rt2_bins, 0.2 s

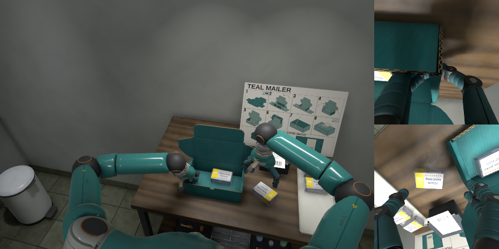R 538 -149 919, 7 -3 -100, 46 89 0, 103, tips 0 -61 146, 12 59 147, -12 59 147. L 539 137 833, 45 -3 -89, 0 100 -3, 4, tips 0 10 145, 12 -10 146, -12 -10 146. Base. Camera -189 -107 1791, 72 23 -65, 26 -96 -6

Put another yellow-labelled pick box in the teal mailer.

0 128 116 117 128 128 116 46 128 128 128 128 128 128 128 128 128 128 131 128 128 128 128 255 128 128 128 128 128 128 128 128 128 128 128 128
